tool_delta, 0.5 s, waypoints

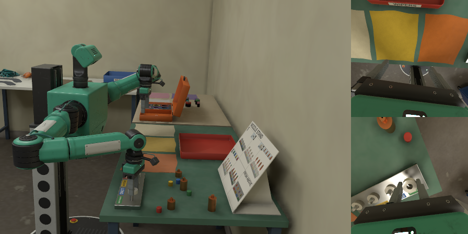R -133 649 1279, 0 100 1, -28 0 -96, 36. L -146 474 1919, 0 100 0, -10 0 -100, 110. Base. Camera 713, 1 26 97, 100 -5 0

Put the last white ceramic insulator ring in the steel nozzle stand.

R495501522500500500490 L500500500500500500500 B500500500
